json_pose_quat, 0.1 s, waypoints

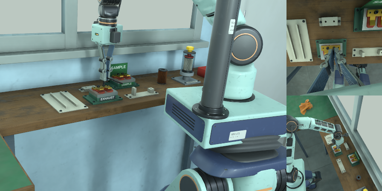R 421 244 88, 1 0 -100, 43 -90 1, 4. Camera -705 610 454, 85 -40 -35, -39 -92 8
{"arm": {"position": [0.421, 0.244, 0.088], "rotation": [0.002, 0.976, 0.220, 0.006], "gripper": 0.004}}

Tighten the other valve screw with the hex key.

{"arm": {"position": [0.421, 0.244, 0.087], "rotation": [0.001, 0.975, 0.223, 0.005], "gripper": 0.000}}
